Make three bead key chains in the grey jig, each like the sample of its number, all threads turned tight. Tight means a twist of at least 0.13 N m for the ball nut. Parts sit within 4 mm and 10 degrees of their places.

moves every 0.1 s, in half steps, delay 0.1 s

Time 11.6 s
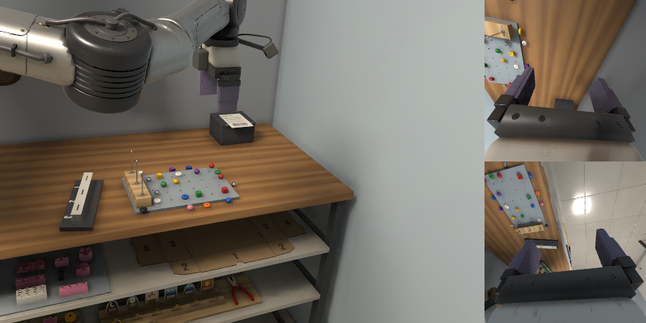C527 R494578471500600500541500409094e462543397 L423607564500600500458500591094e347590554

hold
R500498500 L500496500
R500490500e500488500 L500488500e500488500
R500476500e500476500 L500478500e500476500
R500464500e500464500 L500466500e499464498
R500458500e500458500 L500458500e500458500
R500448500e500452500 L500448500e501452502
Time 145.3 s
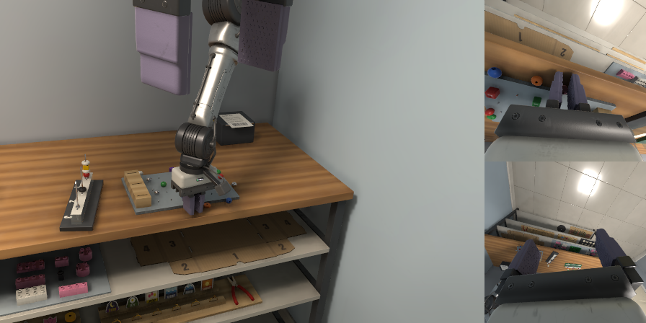C527 R500528338500600500438500421094e419493332 L481652493500600500419500441013e496538537

L408452497500466500500
L389458497500460500500
L390460499500460500500
L392460498500462500500
L389460497500462500500
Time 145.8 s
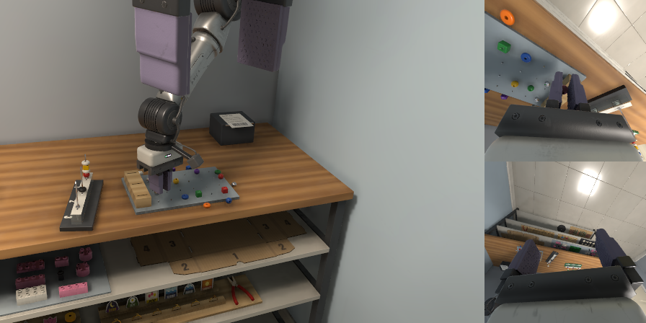C527 R500528338500600500438500421094e419493332 L458640493500600500440500420013e486540546

L389460497500460500500
L391460496500460500500
L396460498500462500500
L404464498500466500500
L426478498500474500500
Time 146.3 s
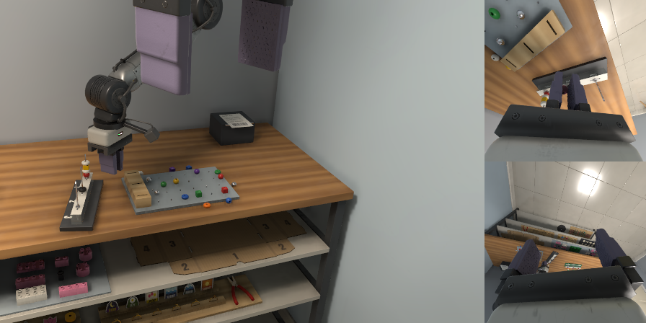C527 R500528338500600500438500421094e419493332 L430630492500600500471500404013e470546551

L450490498500482500500
L476498498500490500500
hold
L500500500
hold
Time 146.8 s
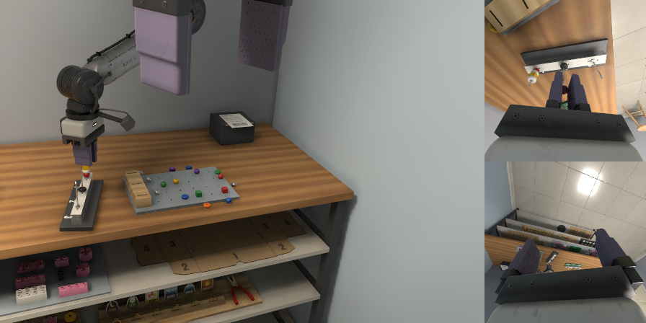C527 R500528338500600500438500421094e419493332 L421628492500600500482500402013e465548551

hold
L500504500
L500508500
L500510500
L500510500
L500510500
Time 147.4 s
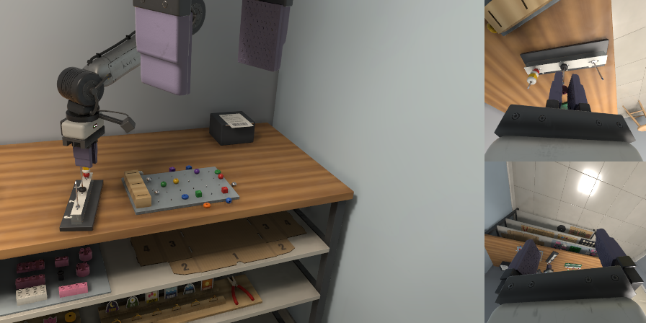C527 R500528338500600500438500421094e419493332 L421629492500600500482500402013e465548551

L498510500
L498510500
L500508500
hold
L500502500
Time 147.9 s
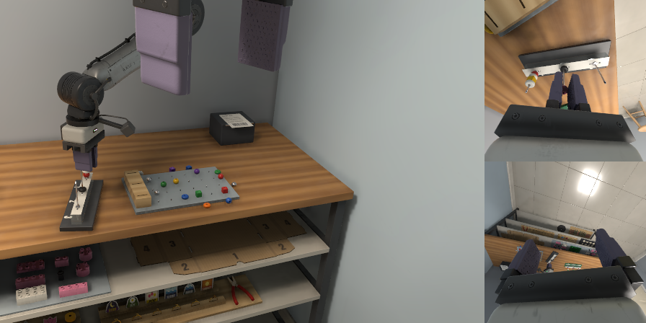C527 R500528338500600500438500421094e419493332 L421631492500600500482500402013e464549550

hold
hold
L500516500
L500532500
L500542500
L500540500
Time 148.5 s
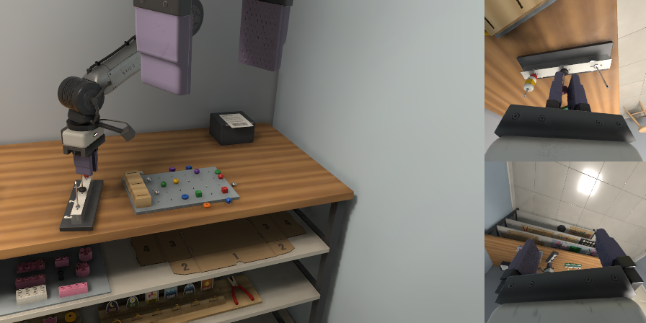C527 R500528338500600500438500421094e419493332 L421636492500600500482500402013e463550548

L500538500
L500534500
L502520500
hold
hold
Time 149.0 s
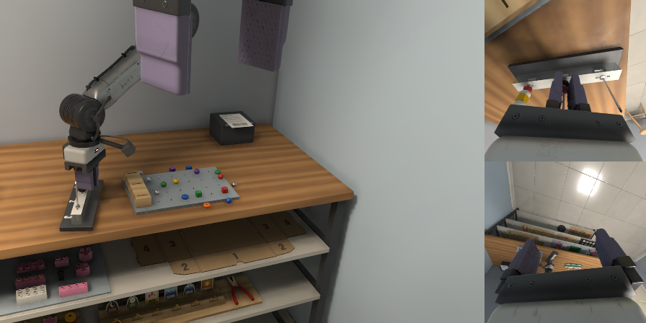C527 R500528338500600500438500421094e419493332 L421644492500600500482500402013e462552546

L500500500
L500500500500500500515
hold
hold
hold
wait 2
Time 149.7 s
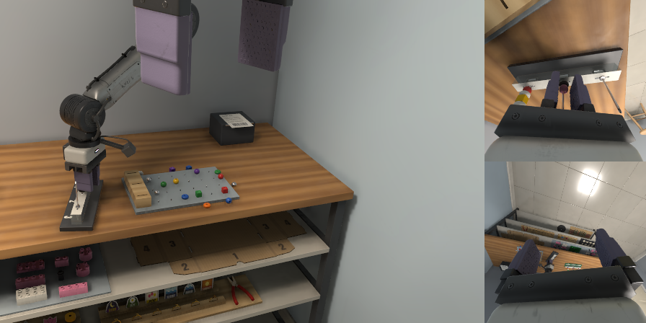C527 R500528338500600500438500421094e419493332 L421644492500600500482500402028e462552546

L502498502
L511482509500496500500
L527468518500492500500
L553476536500484500500
L574494550500476500500
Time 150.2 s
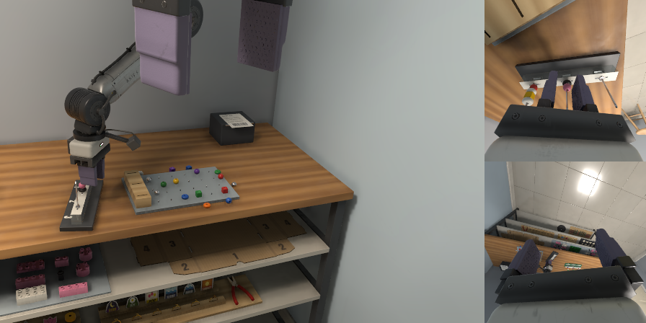C527 R500528338500600500438500421094e419493332 L426639495500600500488500401028e466548551

L585504558500474500500
L585504560500474500500
L585504558500474500500
L585504558500474500500
L578506554500476500500
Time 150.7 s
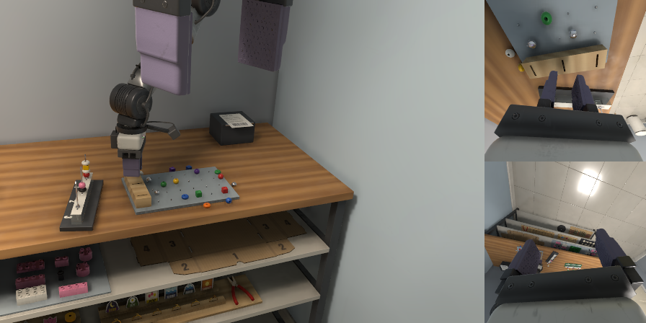C527 R500528338500600500438500421094e419493332 L448640510500600500511500401028e476535560

L570504547500478500500
L553504536500482500500
L538502525500488500500
L519502515500494500500
L508500505
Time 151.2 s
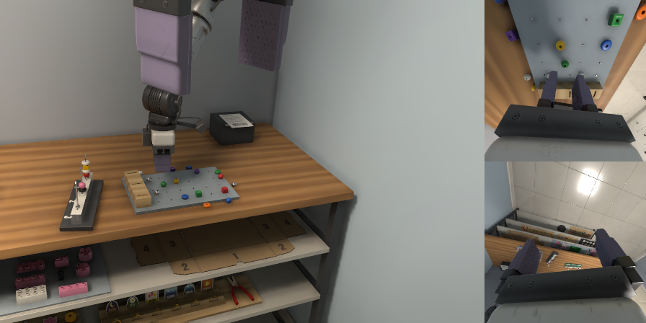C527 R500528338500600500438500421094e419493332 L461641519500600500525500403028e480529563

hold
hold
L500530500
L498558500
L496564496
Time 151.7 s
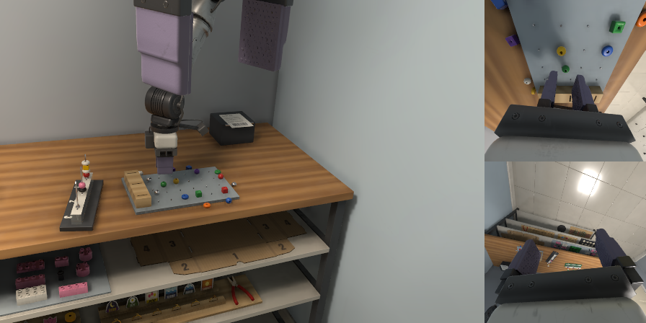C527 R500528338500600500438500421094e419493332 L461647519500600500525500403028e478533561

L500548498
L502528500
hold
hold
hold
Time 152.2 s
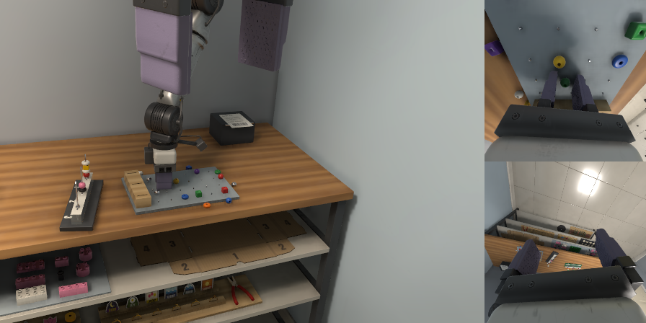C527 R500528338500600500438500421094e419493332 L461654519500600500525500403028e476537558

L500500500500500500472
L500500500
hold
hold
hold
hold
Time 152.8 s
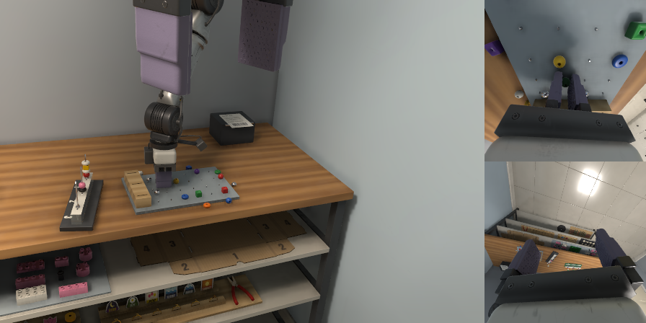C527 R500528338500600500438500421094e419493332 L461654519500600500525500403013e476537558

hold
L500494500
L500490500
L500492500
hold
hold
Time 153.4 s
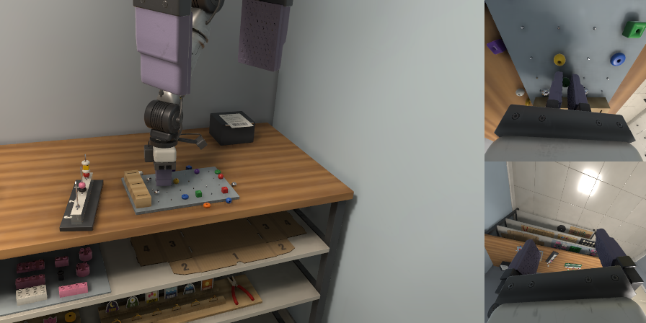C527 R500528338500600500438500421094e419493332 L461652519500600500525500403013e477536558

L483478489
L462456479
L437446463
L422452452
L411454445
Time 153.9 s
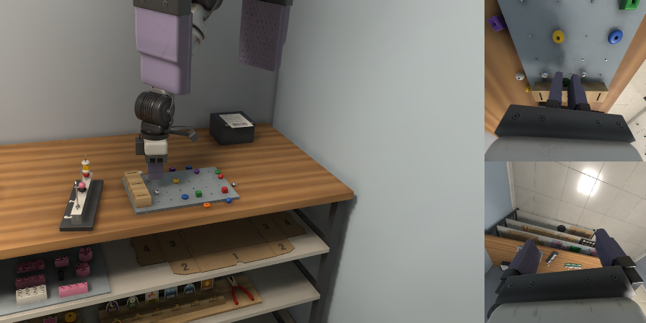C527 R500528338500600500438500421094e419493332 L452644513500600500525500403013e474536561

L409454445
L409454445
L409454445
L414456449
L422462454
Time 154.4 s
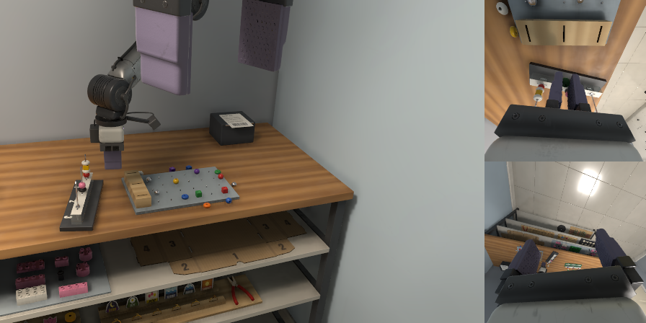C527 R500528338500600500438500421094e419493332 L429632499500600500525500403013e463543559

L439474463
L458488475
L481496487
L494500496
L500500500
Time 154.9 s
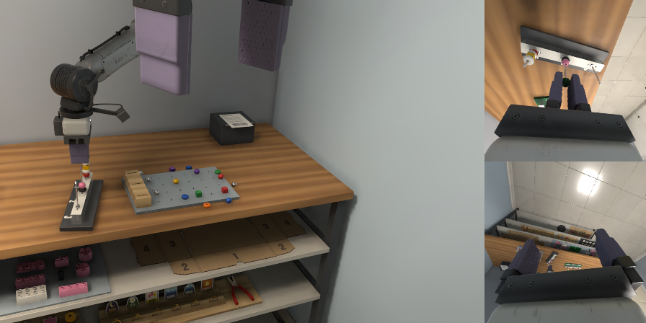C527 R500528338500600500438500421094e419493332 L417627492500600500525500403013e456547556

hold
hold
L500504500
L500510500
L500512500
L500510500
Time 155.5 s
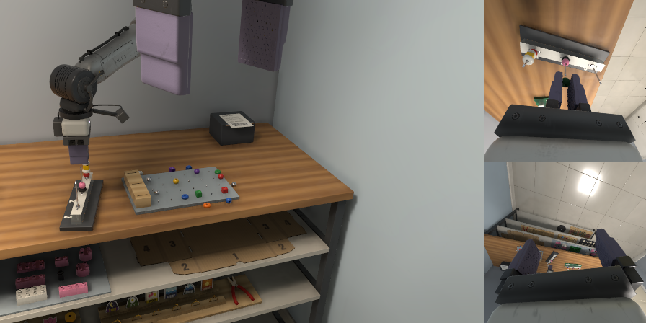C527 R500528338500600500438500421094e419493332 L417628492500600500525500403013e456548555

L500508500
L500508500
L500510500
L500510500
hold
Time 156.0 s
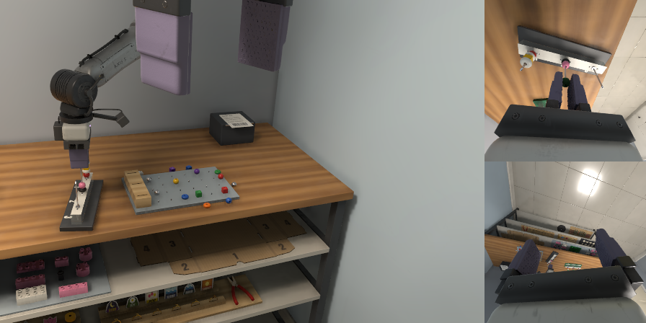C527 R500528338500600500438500421094e419493332 L417631492500600500525500403013e455548555

hold
hold
L500518500
L500536500
L500542498
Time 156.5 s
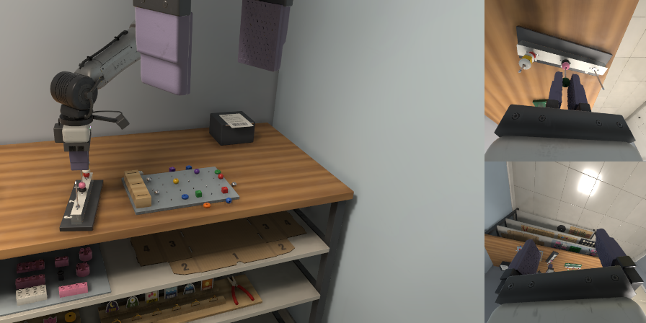C527 R500528338500600500438500421094e419493332 L417634492500600500525500403013e455549553

L502536500
L500522500
L500510500
hold
hold
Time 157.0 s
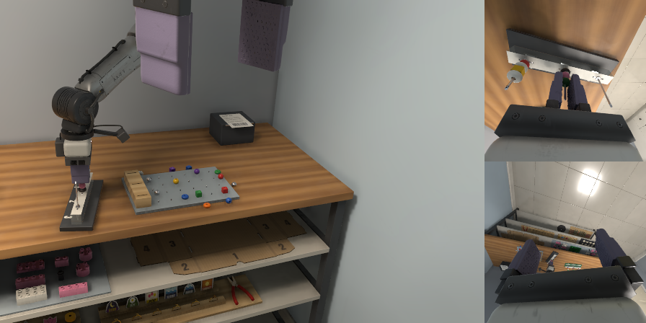C527 R500528338500600500438500421094e419493332 L417640492500600500525500403013e454551551

L500498500500500500515
hold
L500500502
hold
hold
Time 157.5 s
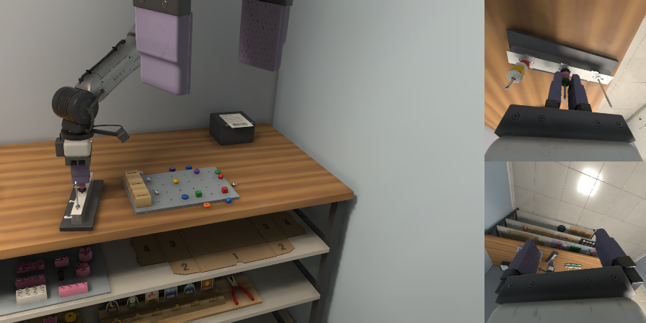C527 R500528338500600500438500421094e419493332 L417640492500600500525500403024e454551551

hold
L500494500
L500468500500498500500
L502440504500496500500
L513442517500484500500
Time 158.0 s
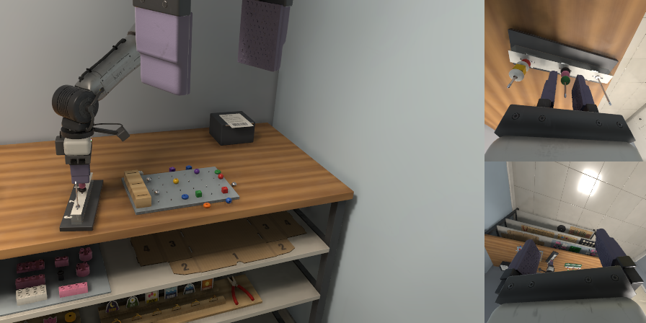C527 R500528338500600500438500421094e419493332 L417636492500600500526500403028e455549554

L526464530500470500500
L531488540500462500500
L531502540500462500500
L531510542500462500500
L533512540500462500500e512474525
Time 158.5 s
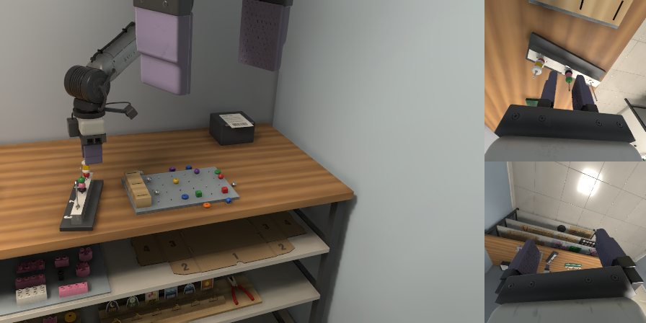C527 R500528338500600500438500421094e419493332 L423630501500600500551500414028e457541563

L533512542500460500500e512474523
L533512540500460500500
L531512542500462500500
L531514542500462498500
L531512540500462500500
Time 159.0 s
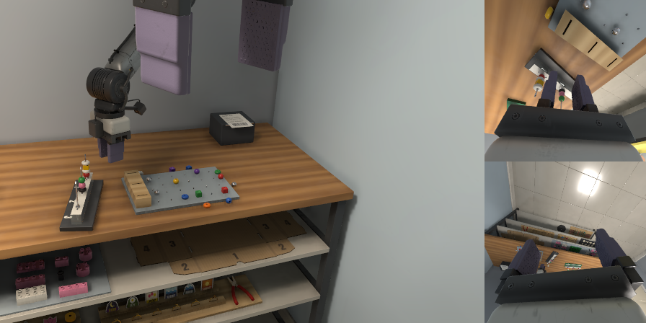C527 R500528338500600500438500421094e419493332 L432633511500600500578500437028e459534569

L531512540500462500500
L533512540500462500500
L531512542500460500500
L531512542500460500500
L531510540500462500500
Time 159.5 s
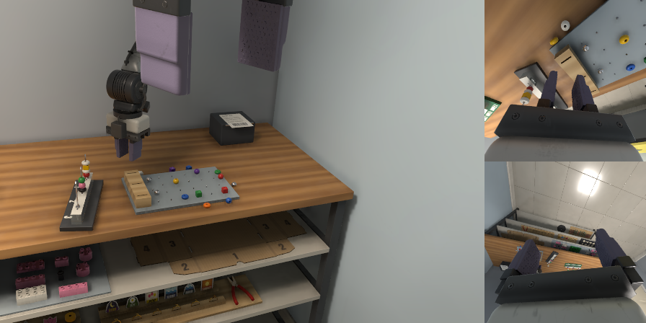C527 R500528338500600500438500421094e419493332 L440636522500600500595500468028e459529573

L531510540500462500500
L533512540500462500500
L531512542500462500500
L533512540500462500500
L531512542500462500500
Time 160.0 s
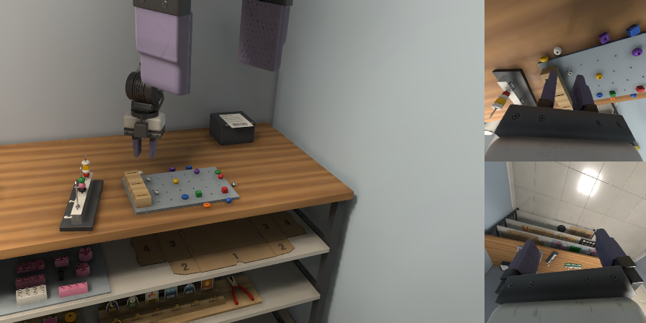C527 R500528338500600500438500421094e419493332 L448639532500600500600500502028e459524576

L533512540500462500500
L531512540502462500500
L531512540502462500500
L529510538500464500500
L527508534500466500500
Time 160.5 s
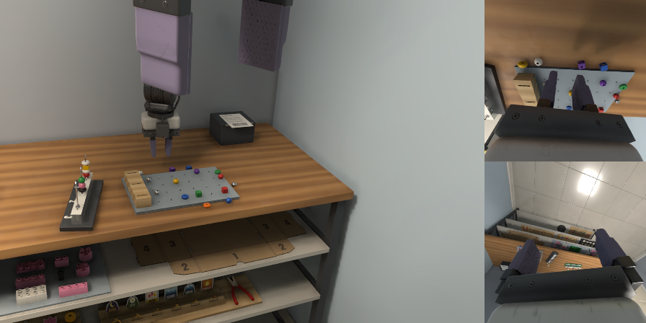C527 R500528338500600500438500421094e419493332 L457642542500600500593500536028e459522578

L522508528500474500500
L516506519500482500500
L509504509500490498500
hold
hold
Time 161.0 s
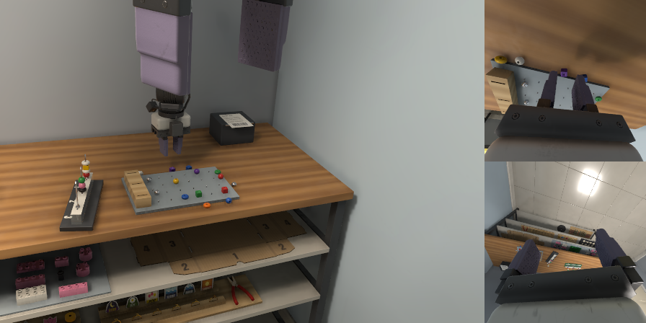C527 R500528338500600500438500421094e419493332 L461644548500600500586500552028e458522578

hold
L500528500
L498556500500502502500
L496564496
L500550498
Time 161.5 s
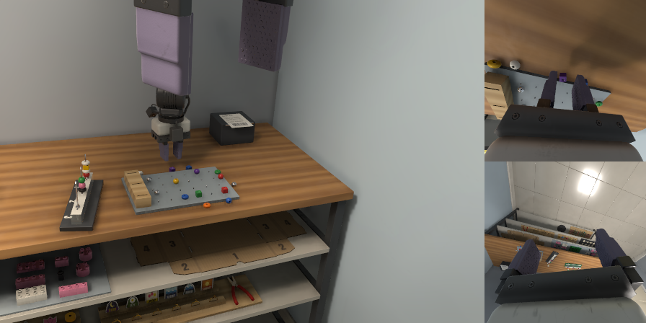C527 R500528338500600500438500421094e419493332 L461651548500600500586500551028e457529574

L500528500
L500510500
hold
hold
hold
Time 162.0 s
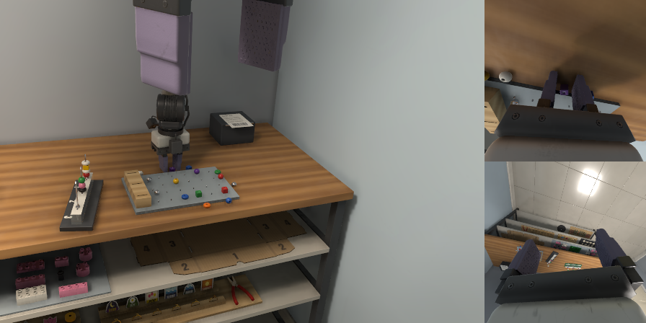C527 R500528338500600500438500421094e419493332 L461656547500600500586500551028e457532571

hold
L500500500500500500472
hold
L500500500
hold
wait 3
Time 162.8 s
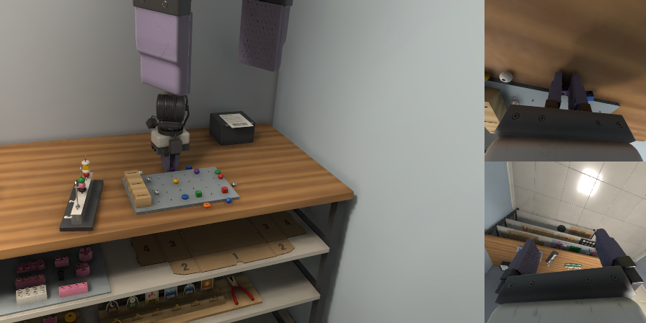C527 R500528338500600500438500421094e419493332 L461656547500600500586500551014e457532571

hold
L498484498
L494456494500502500500
L480440479500506500500
L458444451500510500500
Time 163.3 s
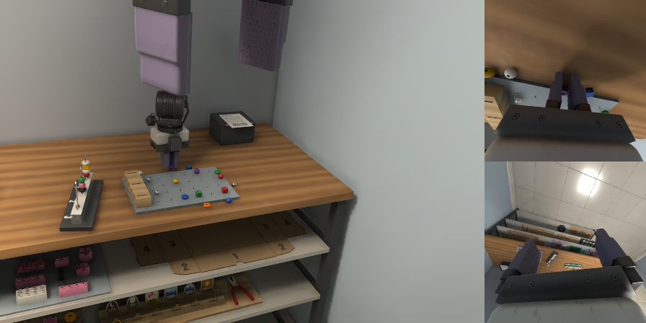C527 R500528338500600500438500421094e419493332 L460650547500600500587500550013e457527575

L440456426500514500500
L431464417500516498500
L431466419500516498500e467514495
L432468421498516500500e469518490
L433468419498516500500e467524487
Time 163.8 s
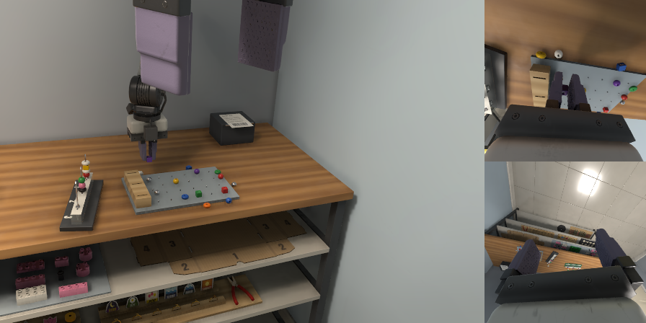C527 R500528338500600500438500421094e419493332 L444639528501600500592499539013e448528576

L430468421500516502500e459528485
L432468421500516500500e456530479
L434468421500516500500e456532475
L436470423500516500500
L438470427500514500500
